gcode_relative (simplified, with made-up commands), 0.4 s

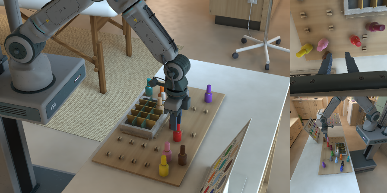R 611 -11 133, 0 0 -100, 10 100 0, 32. Base. Camera 897 -1148 1043, -27 78 -56, 95 31 -3

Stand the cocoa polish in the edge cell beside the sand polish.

G91 G1 X33.1 Y-53.4 Z-11.1
